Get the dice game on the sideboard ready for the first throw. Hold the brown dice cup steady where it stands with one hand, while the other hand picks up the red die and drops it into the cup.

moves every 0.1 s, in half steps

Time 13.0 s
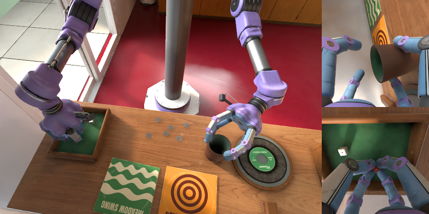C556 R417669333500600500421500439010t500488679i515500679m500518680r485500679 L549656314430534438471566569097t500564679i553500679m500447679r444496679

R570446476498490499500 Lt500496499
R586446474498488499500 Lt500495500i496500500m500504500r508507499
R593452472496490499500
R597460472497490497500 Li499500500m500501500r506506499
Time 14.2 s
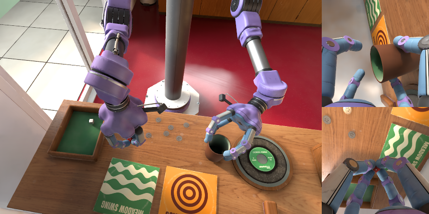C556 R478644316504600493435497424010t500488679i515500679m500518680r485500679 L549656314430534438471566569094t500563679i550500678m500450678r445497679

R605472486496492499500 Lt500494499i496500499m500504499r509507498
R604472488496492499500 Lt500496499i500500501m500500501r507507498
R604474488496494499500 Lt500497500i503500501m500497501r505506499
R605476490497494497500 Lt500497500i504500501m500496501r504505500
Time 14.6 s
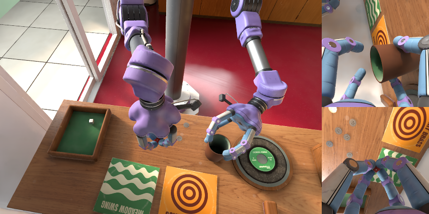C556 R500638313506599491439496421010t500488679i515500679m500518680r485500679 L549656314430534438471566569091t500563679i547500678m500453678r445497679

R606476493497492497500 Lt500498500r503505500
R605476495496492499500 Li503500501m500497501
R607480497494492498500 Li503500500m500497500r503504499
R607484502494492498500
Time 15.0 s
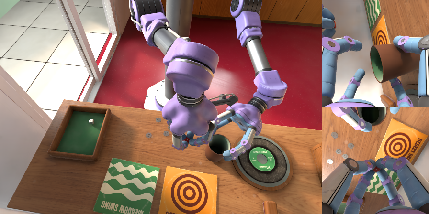C556 R522633311508599489443495418010t500488679i515500679m500518680r485500679 L549656314430534438471566569095t500564679i551500679m500449679r444497679

R604494509496492500500 Lt500498500
R600500514496492500500 Li499500500m500501500r504505500
R586508517494492500500 Lt500494499i495500499m500505499r508506499
R566510518494494500500m499485492r514499492 Lt500493499i494500499m500506499r510506498
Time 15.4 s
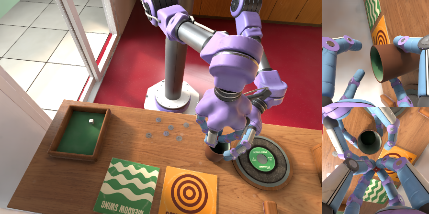C556 R543633313508599486448492415010t500488679i515500679m500518680r485500679 L549656314430534438471566569095t500564679i551500678m500449678r445497679

R545512516496496500500 Lt500494499i496500499m500504499r508507498
R526508510497496501500 Lt500496499i500500501m500500501r506506498
R511504504 Lt500497500i503500501m500497501r504506499
Lt500498500r504505500
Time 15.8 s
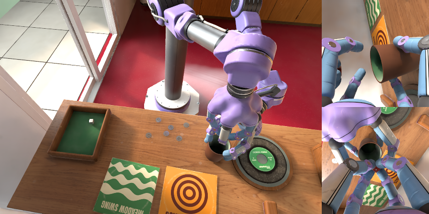C556 R550635315507599485451490414010t500488679i515500679m500518680r485500679 L549656314430534438471566569092t500563679i548500678m500452678r445497679

Li503500500m500497500r503505500
Li503500500m500497500
Rt500507496i490500495m499488494r511500494 Lr503504499
Rt500503499i497500498m500496498r504500498 Lt500498499
Rt500499500i501500500m500501500r499500500 Lt500497499i499500500m500501500r504505499
Rt500497500i503500500m500503500r497500500 Lt500495499i496500499m500504499r507506499
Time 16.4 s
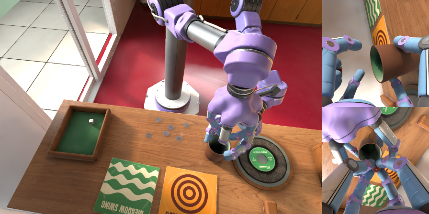C556 R550635315508599485451490414012t500487680i516500679m500519680r484500680 L549656314430534438471566569096t500564679i552500678m500448678r444497679

Rt500495500i505500500m500505500r495500500 Lt500492499i493500498m500507498r510507498
Rt500488499i510500499m500509499r490500499 Lt500493499
Rt500491499i506500500m500505499r494500499 Lt500494500i498500500m500502500r508507499
Rm500501500r497500500 Lt500496500i502500501m500498501r506506499
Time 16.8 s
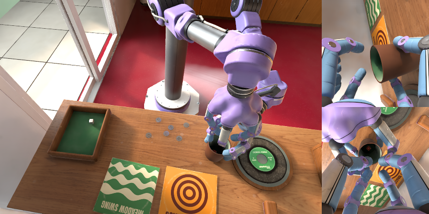C556 R550635315508599485451490414027t500478679i523500678m500525679r477500679 L549656314430534438471566569089t500563679i546500677m500454677r445497679

Rm500499500 Lt500497500i504500501m500496501r505505499
Li504500501m500496501r504505499
Lt500498500i504500501m500496501
Rm500499500 Lr503504500
hold
R500498500 Lt500499499r502503499
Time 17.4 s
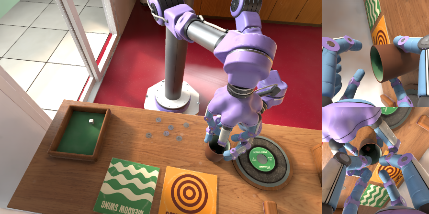C556 R550635315508599485451490414030t500475678i524500679m500525679r476500679 L549656314430534438471566569096t500564679i551500678m500449678r444497679

R500494500 Lt500499500r501501500
R497486501 L502500501t500501500r499500500
R491474505 Lt500503500i503500500m500497500r497500500
R482464508 L503500503t500505500i505500500m500495500r495501500
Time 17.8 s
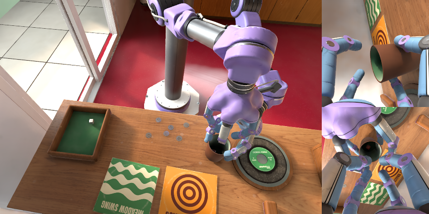C556 R549630316508598484451490414029t500475678i524500679m500524679r476500679 L549656314430534438471566569100t500566679i553500678m500447678r442496679

R468460511 L506498507t500517499i522500500m500478500r480502499
R455462515 L513496511t500523500i530500501m500470501r473503500
R448468518 L525490523t500514500i525500500m500475500r479502500
R445472519 L540480535t500503500
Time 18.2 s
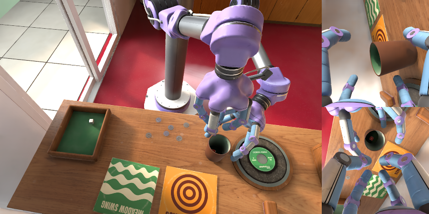C556 R539623320508598484451490414029t500475678i524500679m500524679r476500679 L554655318430534438471566569149t500587679i582500679m500418679r417499679

R443478518 L551472546r497501499
R441480518 L555466550i502500500m500498500
R439484517 L555464550
R444488516 L552460549
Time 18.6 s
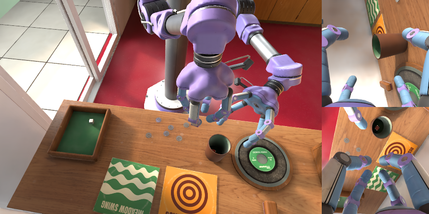C556 R527618324508598484451490414029t500475678i524500679m500524679r476500679 L565647328430535437471566569150t500585679i585500679m500416679r415500679

R451492515 L544464541
R459494512 L535470531
R471496508 L524478520
R483498504 L515486512
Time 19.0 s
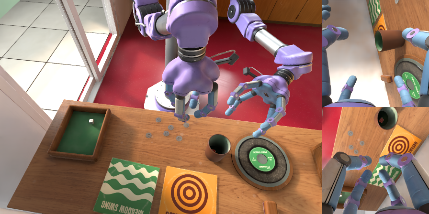C556 R520617326508598484451490414029t500475678i524500679m500524679r476500679 L572642334430534437471566569150t500585679i585500679m500415679r415500679

R493500502
L502498501
hold
hold
